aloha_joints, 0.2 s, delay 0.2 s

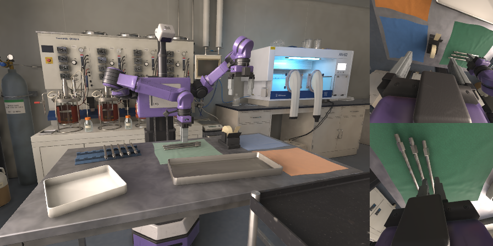R joints 105 13 72 98 -52 -87 17, 433 31 50, 1 0 -100, 100 0 1, 18. L joints 151 42 39 89 -14 -110 63, 509 292 281, 0 0 -100, 0 -100 0, 94. Torso joints 716. Base. Camera 1364 -243 330, -94 28 -20, 29 96 0
[2.633, 0.728, 0.684, 1.550, -0.243, -1.916, 1.094, 1.00, 1.830, 0.225, 1.251, 1.708, -0.906, -1.527, 0.291, 0.19, 0.716, 0.000, 0.000, 0.000]

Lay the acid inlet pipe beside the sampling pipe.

[2.634, 0.727, 0.684, 1.550, -0.241, -1.917, 1.095, 1.00, 1.915, 0.353, 1.243, 1.816, -0.844, -1.549, 0.435, 0.19, 0.715, 0.000, 0.000, 0.000]
